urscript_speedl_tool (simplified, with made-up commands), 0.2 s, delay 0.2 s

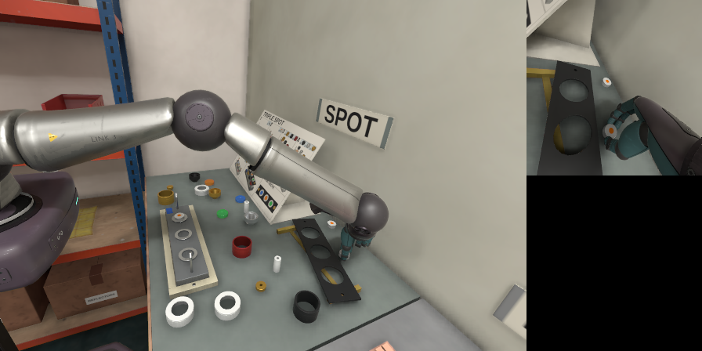R 259 454 511, 1 100 4, 44 -4 90, 20, tips 15 29 124, 24 64 125, 7 64 125, -10 41 57, -21 40 52. Base. Camera 472, 3 43 90, 100 -7 0

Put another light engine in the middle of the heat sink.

speedl(in_tool([0.159, -0.067, -0.083, 0.00, 0.00, 0.14]), a=5)
rq_move(240)
set_thumb([0.000, 0.000, 0.000])
set_index([0.000, 0.000, 0.000])
set_middle([0.000, 0.000, 0.000])
set_ring([0.000, 0.000, 0.000])
set_little([0.000, 0.000, 0.000])
set_base([0.000, 0.000, 0.00])
